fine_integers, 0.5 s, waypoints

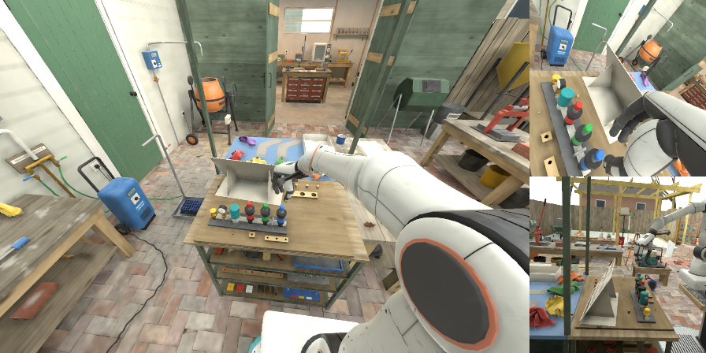R 571 149 276, 0 0 -100, 84 54 0, 34, tips 21 39 176, 33 94 178, 9 94 178, -14 57 94, -30 56 85. Base. Head 6 40. Camera 25 166 822, 76 9 -64, 11 -99 0
57098,14900,27605,14993,27546,-24,3390,2141,3872,17626,3339,9404,17807,890,9380,17771,-1370,5681,9371,-3041,5558,8467,0,0,0,1125,6923

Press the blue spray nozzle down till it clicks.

56925,14847,27749,15015,27619,-139,3422,2165,3855,17665,3338,9428,17813,888,9403,17779,-1376,5692,9349,-2989,5567,8455,11,14,1,1119,6923
